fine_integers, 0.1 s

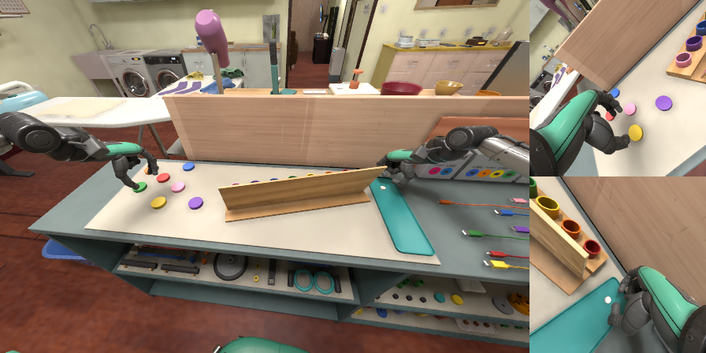R 637 -282 53, -7 -4 -100, 87 49 -8, 11, tips 18 29 107, 18 65 108, 6 43 74, -10 40 66, -21 39 60. L 440 429 139, 1 1 -100, -100 9 0, 45, tips 15 -17 124, 24 -77 125, 6 -77 125, -10 -40 66, -22 -39 60. Base. Head 12 34. Camera 159 18 464, 71 17 -68, 20 -98 -3
63734,-28211,5311,-15649,-26742,1043,1052,1764,2884,10661,1771,6538,10772,631,4335,7427,-1016,4027,6607,-2135,3925,5975,44040,42912,13913,-21066,23156,67,4480,1507,-1685,12411,2383,-7651,12527,605,-7680,12530,-1015,-3991,6578,-2171,-3889,5956,0,0,0,2021,5856

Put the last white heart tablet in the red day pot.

63751,-28205,4983,-15647,-26739,1038,1072,1767,2832,10636,1761,6573,10761,627,4378,7402,-1023,4057,6597,-2050,3930,5936,44037,42907,13914,-21066,23157,66,4511,1513,-1695,12413,2380,-7657,12524,602,-7687,12527,-1021,-3982,6580,-2144,-3890,5958,2,-5,-2,2014,5855
